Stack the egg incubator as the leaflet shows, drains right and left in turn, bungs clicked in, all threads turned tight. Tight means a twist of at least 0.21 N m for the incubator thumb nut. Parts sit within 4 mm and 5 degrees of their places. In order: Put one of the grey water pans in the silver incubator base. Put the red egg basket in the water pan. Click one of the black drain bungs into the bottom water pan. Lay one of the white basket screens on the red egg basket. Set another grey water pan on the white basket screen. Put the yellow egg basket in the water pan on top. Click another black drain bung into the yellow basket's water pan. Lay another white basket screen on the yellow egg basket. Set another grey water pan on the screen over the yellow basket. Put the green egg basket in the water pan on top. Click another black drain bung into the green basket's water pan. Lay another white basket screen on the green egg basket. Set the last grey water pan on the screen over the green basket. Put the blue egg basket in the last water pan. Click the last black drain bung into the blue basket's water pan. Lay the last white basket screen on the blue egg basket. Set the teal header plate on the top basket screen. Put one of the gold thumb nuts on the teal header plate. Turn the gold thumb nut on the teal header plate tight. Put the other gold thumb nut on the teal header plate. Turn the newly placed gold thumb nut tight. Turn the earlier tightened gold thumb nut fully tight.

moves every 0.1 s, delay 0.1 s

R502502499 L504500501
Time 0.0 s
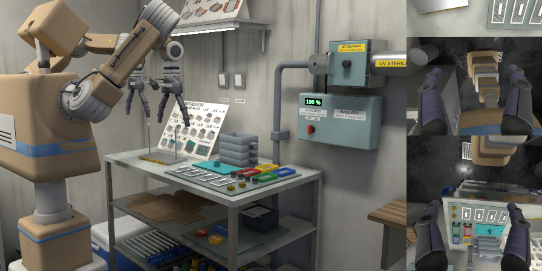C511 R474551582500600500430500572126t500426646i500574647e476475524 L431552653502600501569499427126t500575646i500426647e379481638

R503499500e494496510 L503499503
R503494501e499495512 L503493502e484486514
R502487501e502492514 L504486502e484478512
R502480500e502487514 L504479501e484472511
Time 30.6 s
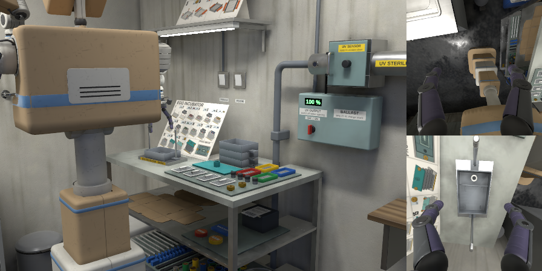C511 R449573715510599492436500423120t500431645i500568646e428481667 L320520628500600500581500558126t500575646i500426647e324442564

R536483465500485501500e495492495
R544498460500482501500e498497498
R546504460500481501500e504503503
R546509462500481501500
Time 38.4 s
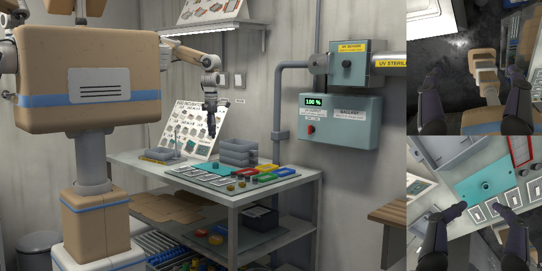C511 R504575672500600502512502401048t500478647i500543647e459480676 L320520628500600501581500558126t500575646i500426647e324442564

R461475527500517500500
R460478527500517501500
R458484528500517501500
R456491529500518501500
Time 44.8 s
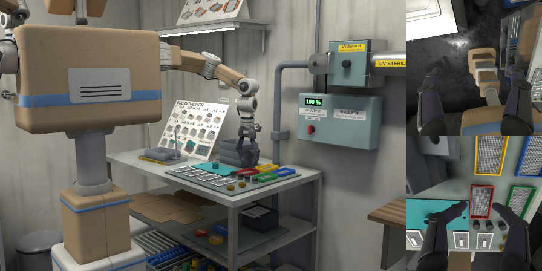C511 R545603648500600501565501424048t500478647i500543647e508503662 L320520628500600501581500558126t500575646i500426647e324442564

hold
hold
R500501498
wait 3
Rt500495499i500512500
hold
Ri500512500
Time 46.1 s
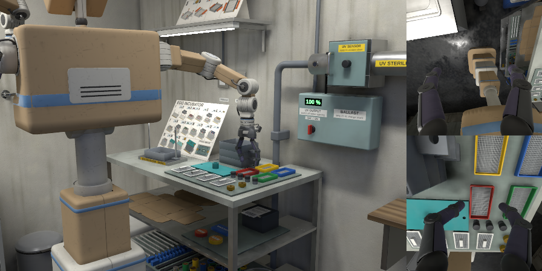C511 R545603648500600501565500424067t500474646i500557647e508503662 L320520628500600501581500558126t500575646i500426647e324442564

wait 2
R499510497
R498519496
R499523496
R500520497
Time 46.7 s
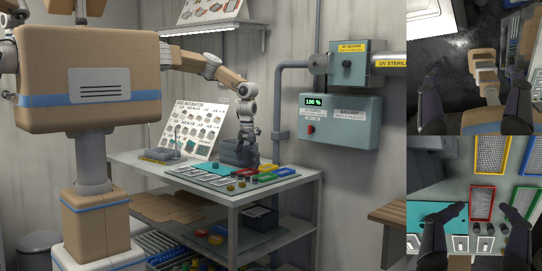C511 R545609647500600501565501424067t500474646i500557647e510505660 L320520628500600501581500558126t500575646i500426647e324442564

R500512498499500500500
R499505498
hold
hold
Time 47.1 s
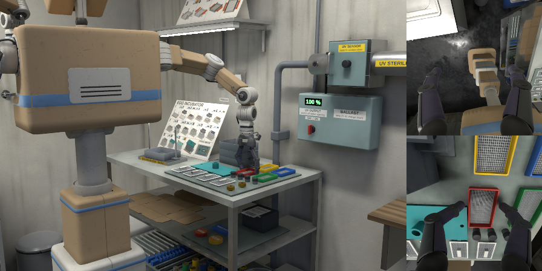C511 R545612647500600500565500424067t500474646i500557647e510505659 L320520628500600501581500558126t500575646i500426647e324442564

hold
hold
hold
R500502497
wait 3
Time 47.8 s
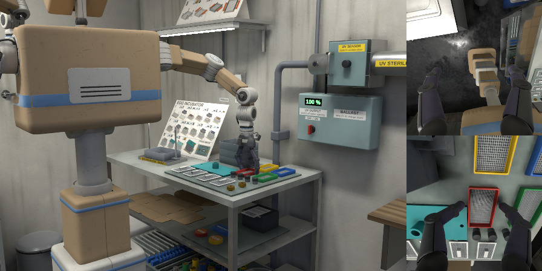C511 R545612647500600500565500424067t500474646i500557647e510506659 L320520628500600501581500558126t500575646i500426647e324442564

Rt500506500i500489500
hold
Rt500506500i500489500
Rt500506500i500491499
Rt500506500i500489499
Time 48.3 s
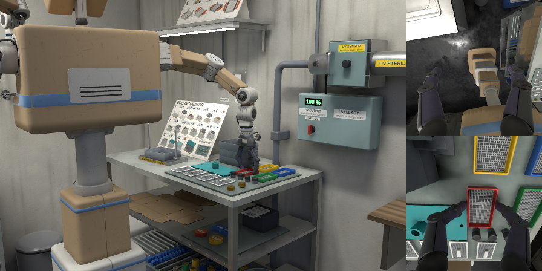C511 R545612647500600500565500424053t500479647i500548647e510506659 L320520628500600501581500558126t500575646i500426647e324442564

Rt500506500i500488500
Rt500508499
Rt500510497i500489500
Rt500512496
Rt500512496
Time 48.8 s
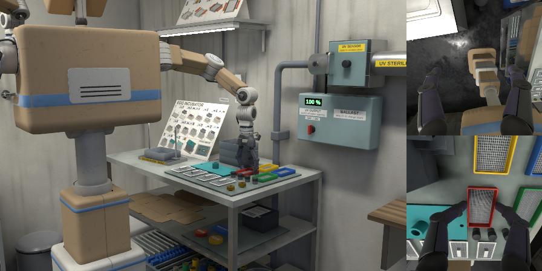C511 R545612647500600500565500424051t500480647i500548647e510505659 L320520628500600501581500558126t500575646i500426647e324442564

hold
hold
R499493499
R496483501500502500500
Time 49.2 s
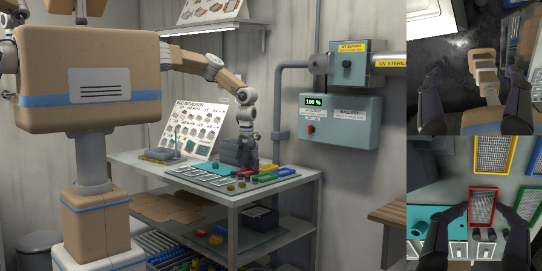C511 R545612647500600500565500424051t500482647i500550647e510505660 L320520628500600501581500558126t500575646i500426647e324442564

R487475507500505500500
R480472512500509500500
R474471517500512500500
R472474518501513500500
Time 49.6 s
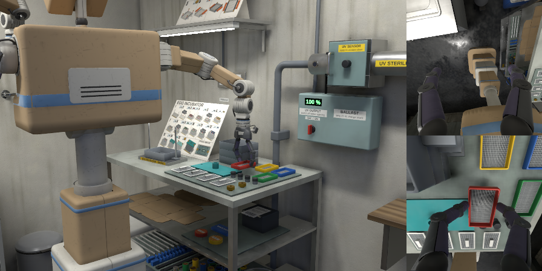C511 R539601651501600499558499418051t500482647i500550647e499501668 L320520628500600501581500558126t500575646i500426647e324442564

R473478516501512501500
R478484512500509501500
R488491506500505501500
R496497501
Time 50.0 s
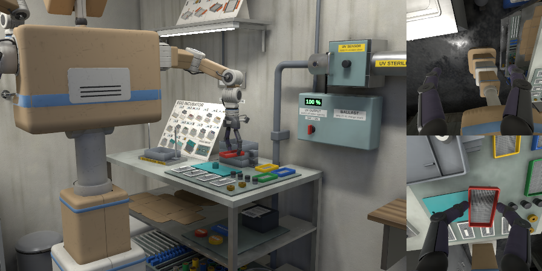C511 R529593658501600500545500411051t500482647i500550647e489497673 L320520628500600501581500558126t500575646i500426647e324442564

hold
hold
hold
hold
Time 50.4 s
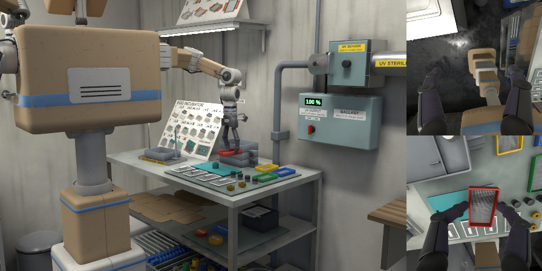C511 R528592658500600500544500410051t500482647i500550647e489496673 L320520628500600501581500558126t500575646i500426647e324442564

hold
hold
R500500498
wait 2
R492493504500504500500
R482486510500508500500
R472479517500512500500
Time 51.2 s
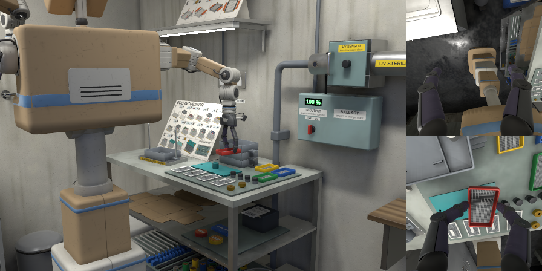C511 R525590660500600500539500408051t500482647i500550647e485494674 L321519628500600501581500558126t500575646i500426647e324442564

R466475521500515501500
R462472524500517501500
R461471525500517501500
R461471524500517501500
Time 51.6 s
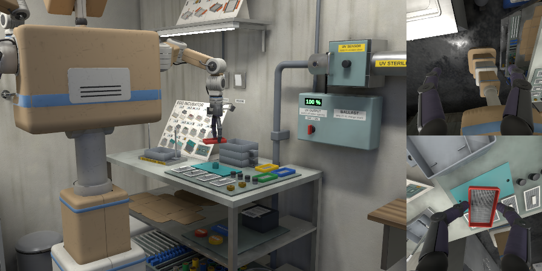C511 R510579671500600500517500402051t500482647i500550647e467484677 L320520628500600501581500558126t500575646i500426647e324442564

R461470524500517501500
R460470525500518501500
R460472525500518501500
R459477526500518501500
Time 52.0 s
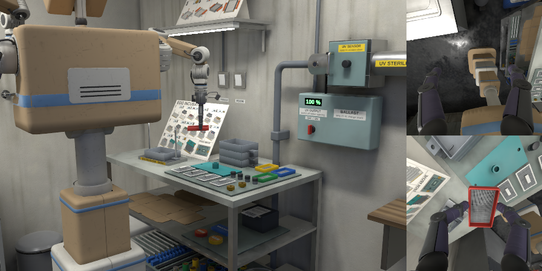C511 R493567682499600501492501400051t500482647i500550647e449473673 L320520628500600501581500558126t500575646i500426647e324442564

R457482528500518501500e461484483
R457492528500519501500
R457502529500519501500
R457507532500519501500
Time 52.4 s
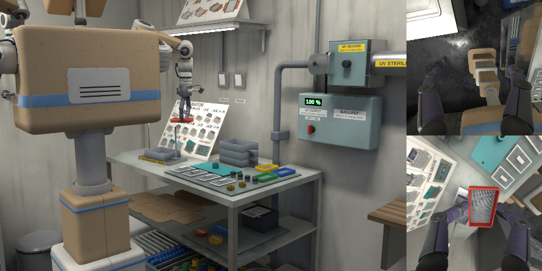C511 R475563695499600501466500406051t500482647i500550647e436468667 L320520628500600501581500558126t500575646i500426647e324442564

R459507534501518501500
R461505536501518501500
R463504537501517501500
R468511533501516500500
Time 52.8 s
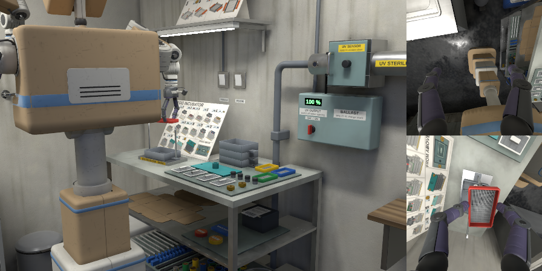C511 R458565711498600501444500417051t500482647i500550647e433470666 L320520628500600501581500558126t500575646i500426647e324442564

R473522528501514500500
R484538516501509501500
R495550504
R501555496
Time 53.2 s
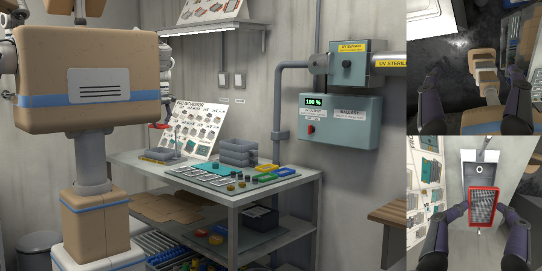C511 R450579720499600502433500425051t500482647i500550647e435480671 L320520628500600501581500558126t500575646i500426647e324442564

R502554494
R502546494e510548508
R502535495e510543506
R501519494
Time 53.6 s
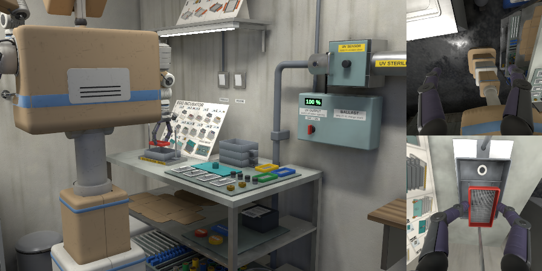C511 R450599720498600502433500426051t500482647i500550647e436496673 L320520628500600501581500558126t500575646i500426647e324442564

hold
hold
hold
hold
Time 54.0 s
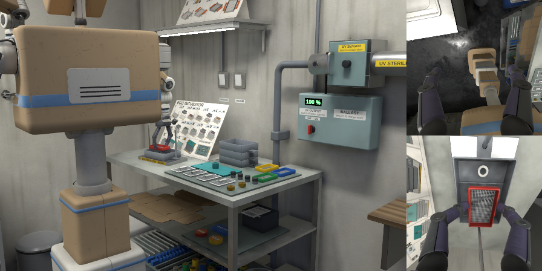C511 R450600720498600503433501425051t500482647i500550647e436497673 L320520628500600501581500558126t500575646i500426647e324442564

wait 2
R501499496
hold
R500499495
hold
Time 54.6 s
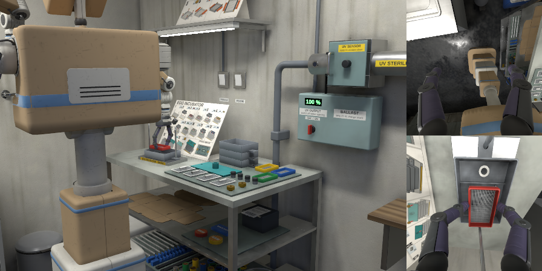C511 R450600720498600503433501426051t500482647i500550647e436497673 L320520628500600501581500558126t500575646i500426647e324442564

hold
R499506495
R498512494
R498514495e510524502
R499512495e510524502
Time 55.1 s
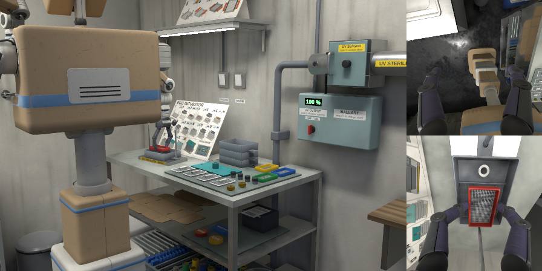C511 R450603720498600502433500426051t500482647i500550647e436501673 L320520628500600501581500558126t500575646i500426647e324442564

R498510495500499500500
R498508495
R499506494
R500505494
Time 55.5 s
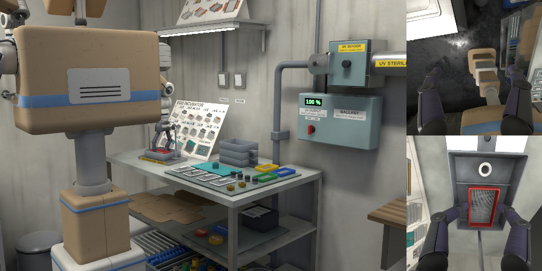C511 R449607720498600503434501425051t500482647i500550647e437504673 L320520628500600501581500558126t500575646i500426647e324442564

hold
hold
hold
Rt500495499i500506500
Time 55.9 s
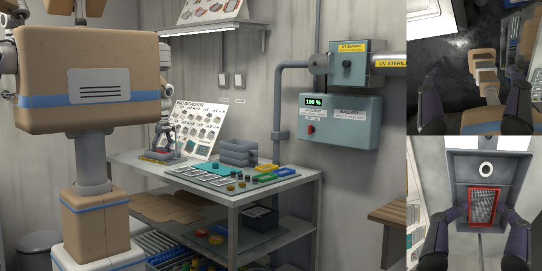C511 R449608720498600503434501425051t500482647i500550647e437505673 L320520628500600501581500558126t500575646i500426647e324442564

Rt500496499i500509500
Rt500496498i500510499
Rt500495499i500510499
Rt500493500i500507498
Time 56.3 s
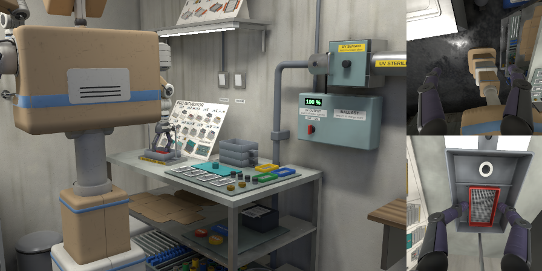C511 R449608721498600503434501425058t500480645i500555647e437505673 L320520628500600501581500558126t500575646i500426647e324442564

Rt500489502i500505498
hold
Rt500497503i500498500
Rt500499502
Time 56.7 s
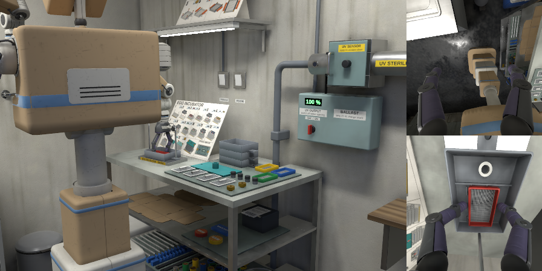C511 R449608720498600503434501425059t500477645i500553647e437505673 L320520628500600501581500558126t500575646i500426647e324442564

Rt500501502
Rt500499502
R501501494499500500500t500497502
Rt500494501
Rt500492500i500501500
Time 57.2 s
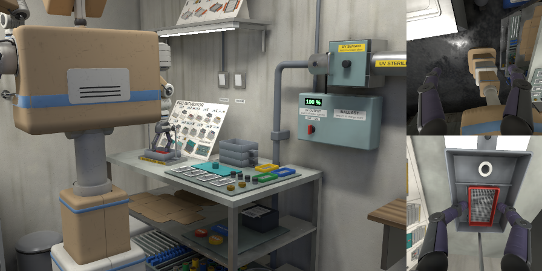C511 R449608720499600503434501425058t500478647i500552647e437505673 L320520628500600501581500558126t500575646i500426647e324442564

R501499494t500497499i500494500
R501489494i500489500
R501477495i500489500
R500461495i500488500
R500451494i500488500
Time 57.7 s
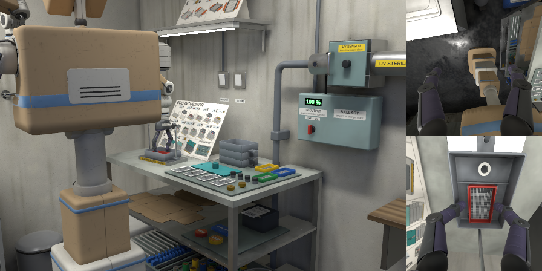C511 R449602721498600503434501425051t500475646i500543647e435498673 L321520628500600500581500558126t500575646i500426647e324442564

R500444494i500488500
R500443494i500488500
R503444491499499500500t500502499i500497499
R509449486t500506498i500492498e501478496
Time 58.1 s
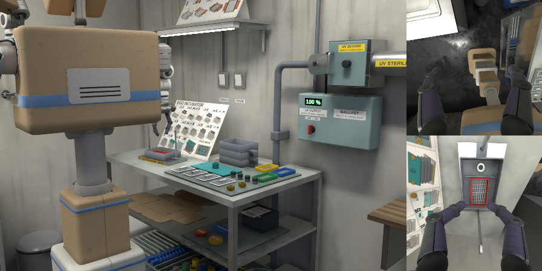C511 R449579720498600503434501425038t500475646i500530647e431482669 L320520628500600501581500558126t500575646i500426647e324442564

R521465474500497501500t500501499i500498499e499485496
R532484462500496501500t500503499i500492499e501488497
R538498456500495502500t500496501i500498501e505493500
R539504455500495502500t500501500i500497500e508500504
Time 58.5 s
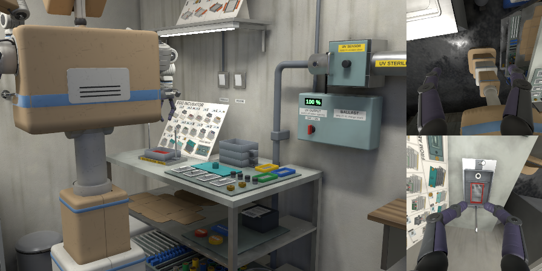C511 R458566710497600505437502423029t500479645i500524645e430474667 L320520628500600501581500558126t500575646i500426647e324442564

R540508455500495502500t500496501i500501501e514499507
R540511454500494501500e519501509
R539514455500494501500
R539516456501495501500t500499500
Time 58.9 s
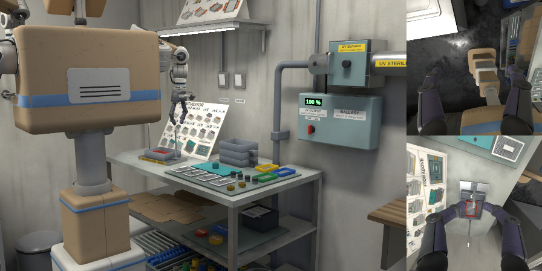C511 R474570693494600506443501418032t500475646i500524646e439474671 L320520628500600501581500558126t500575646i500426647e324442564

R539517457501495502500
R539518457501494502500e539509511
R539518457500494501500e543508507
R539518457500495501500
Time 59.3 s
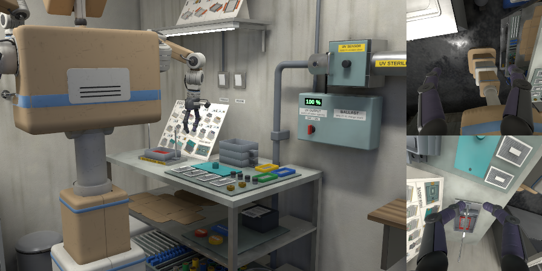C511 R490577676490599507449501414033t500475646i500525646e460478676 L320520628500600501581500558126t500575646i500426647e324442564

R538518458501495502500
R538519457501495502500
R538518457501495502500
R537517458501495501500e543512488
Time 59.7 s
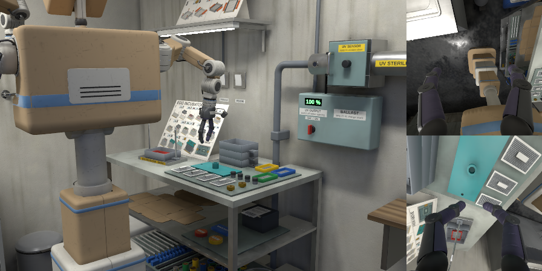C511 R505585659487599507455500411033t500475646i500525646e485487674 L320520628500600501581500558126t500575646i500426647e324442564

R538518457501495501500e544508483
R538519458500495502500
R536519459500495502500
R534519462501495501500
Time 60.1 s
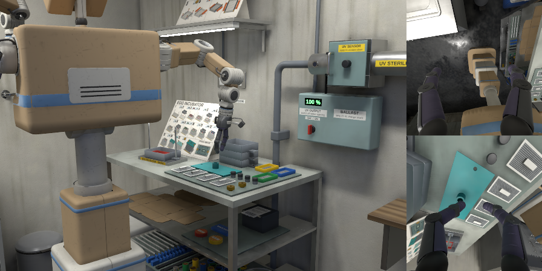C511 R521593643484598506462500407033t500475646i500525646e508493662 L320520628500600501581500558126t500575646i500426647e324442564

R527521470
R517520480500498500500
R508514490
hold
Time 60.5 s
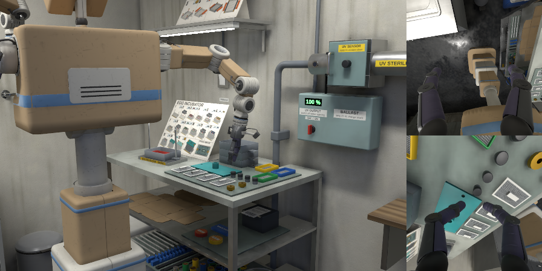C511 R530600633482598507466500406033t500475646i500525646e517497653 L320519628500600501581500558126t500575646i500426647e324442564

hold
hold
R500510497
R500519496
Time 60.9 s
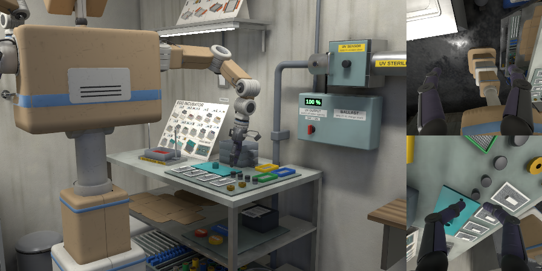C511 R531602632483598506466500406033t500475646i500525646e519498651 L320520628500600501581500558126t500575646i500426647e324442564

R501522497
R501519498
R500512499500500500500
hold
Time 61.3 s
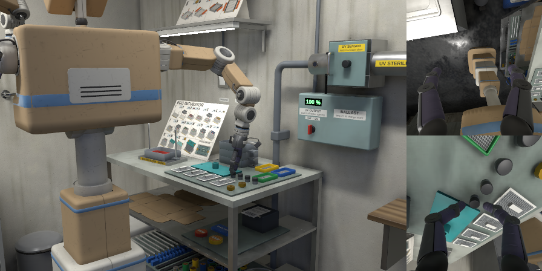C511 R531610631482598506466500406033t500475646i500525646e522500647 L320520628500600501581500558126t500575646i500426647e324442564

hold
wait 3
R501501499
hold
R501501498
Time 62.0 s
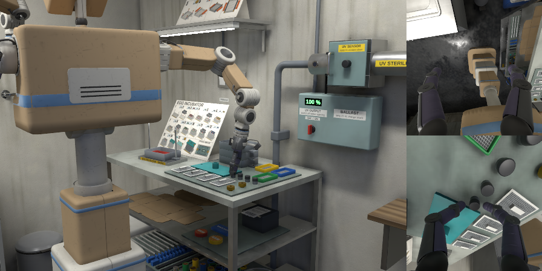C511 R531610631482598506466500406033t500475646i500525646e522500647 L320520628500600501581500558126t500575646i500426647e324442564

hold
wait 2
Rt500504500i500495500
hold
Rt500504500
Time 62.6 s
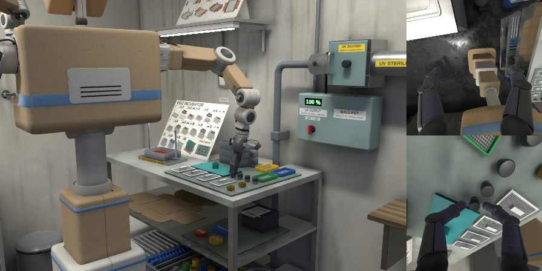C511 R531610631482598506466500406027t500478646i500522646e522500647 L320520628500600501581500558126t500575646i500426647e324442564

Rt500504500i500495500
Rt500504500i500495500
Rt500504500
Rt500504500i500495500
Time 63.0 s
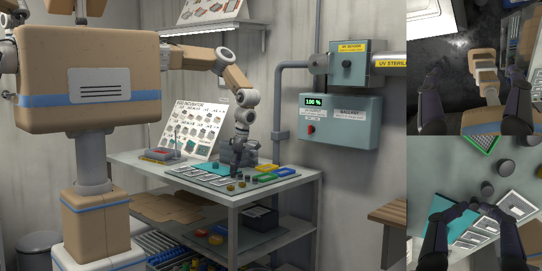C511 R531610631482598506466500406019t500482646i500518647e522500647 L320520628500600501581500558126t500575646i500426647e324442564

Rt500504498i500492497
Rt500510496i500484493
Rt500514493i500478489
R500495499i500479491
R500484500500499500500t500515494i500479491
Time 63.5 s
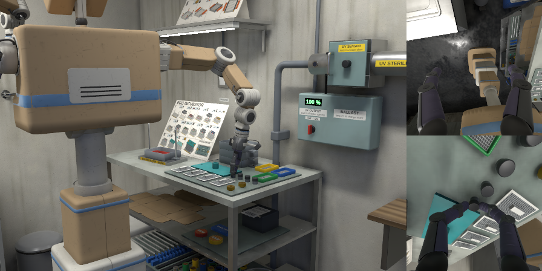C511 R531610631482598506466500406016t500483645i500515646e522500648 L320520628500600501581500558126t500575646i500426647e324442564

R495473503500495500500
R486468509500487500500
R478468516500478500500
R470471522500471501500
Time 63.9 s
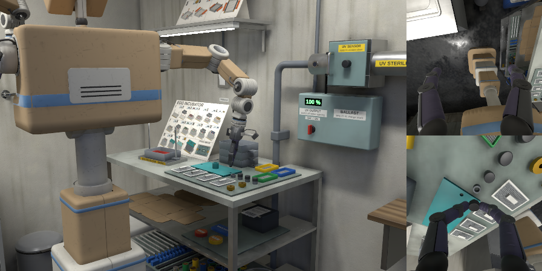C511 R526598635482598503483500401016t500483645i500516646e512495659 L320520628500600501581500558126t500575646i500426647e324442564

R465473525500467501500
R464475525500466501500
R463475526500465501500
R464475525500465501500
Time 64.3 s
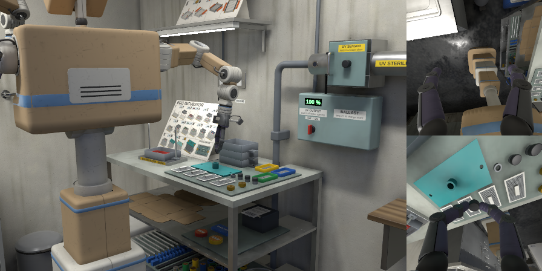C511 R511587647483598494531499405016t500483645i500516646e490489672 L320520628500600501581500558126t500575646i500426647e324442564

R464475525500466501500e426472515
R463474526500466501500e427469506
R465474525500466501500
R465474525500465501500
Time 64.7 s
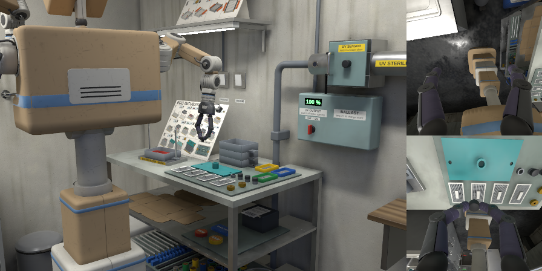C511 R496576658488598486573499431016t500483645i500516646e464478676 L320519628500600501581500558126t500575646i500426647e324442564

R465476526500465501500
R465477526500466501500
R467479528500466500500
R471483530500466500500
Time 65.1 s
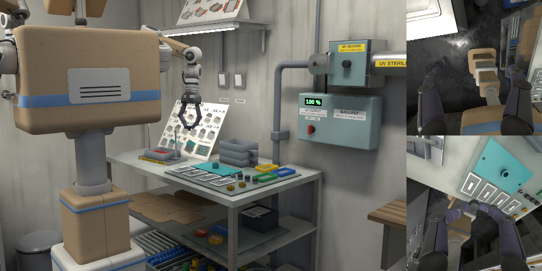C511 R481566670496598482597499474016t500483645i500516646e440472670 L320520628500600501581500558126t500575646i500426647e324442564

R475489534500466501500
R479494538500466501500
R482499541500466501500
R483504542500466501500
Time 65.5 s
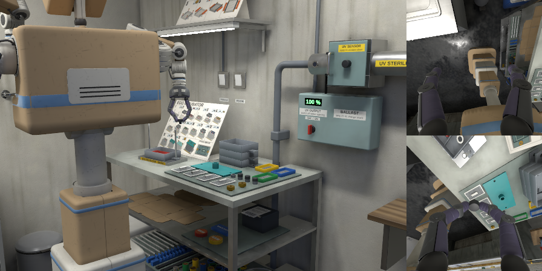C511 R472563686505598481597500524016t500483645i500516646e431473667 L320520628500600501581500558126t500575646i500426647e324442564

R481505541501466501500
R476505539501465501500e500512504
R475512531501469500500e500516505
R478527520501477500500
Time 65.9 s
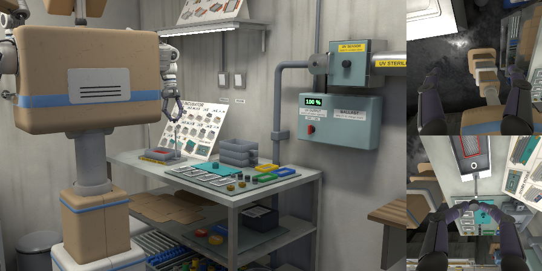C511 R463566704513598484575501566016t500483645i500516646e429477667 L320519628500600501581500558126t500575646i500426647e324442564

R485542510501485501500
R494551502
R500554497
R502555495
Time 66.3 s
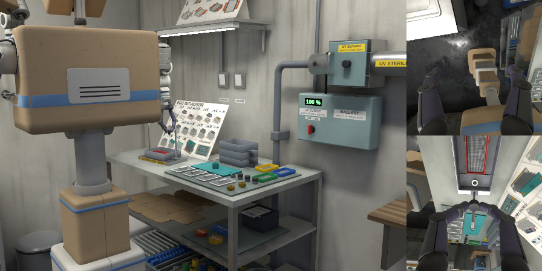C511 R458586708514598486566501576016t500483645i500516646e429491670 L320520628500600501581500558126t500575646i500426647e324442564

R502549494
R501538494
R501525495
R501511495
